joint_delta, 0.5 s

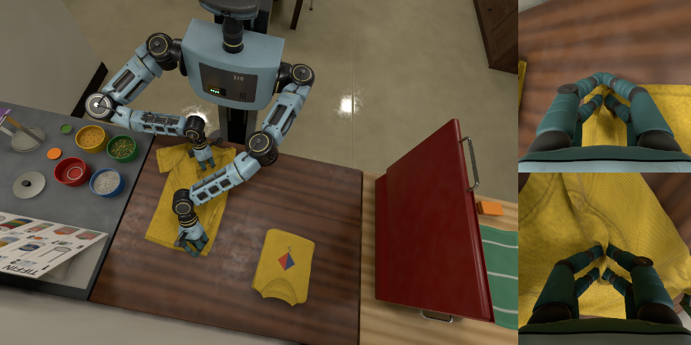R joints 67 40 -94 135 52 -81 57, 322 -49 810, 20 17 -96, 74 62 26, 0, tips 18 -8 131, 19 7 132, -19 2 130, -19 -13 130. L joints 83 -10 -111 43 -120 67 -28, 657 4 819, 56 25 -79, 0 -95 -30, 0, tips 19 3 132, 19 -7 133, -19 -9 133, -19 8 132. Torso joints 639. Base. Camera 711 149 1783, -39 2 -92, -19 98 10

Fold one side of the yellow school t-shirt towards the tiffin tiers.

R510477513507519477519500t500526484i500460469m500468474r500535477 L511514503522502507503500t500473482i500541467m500541469r500462471
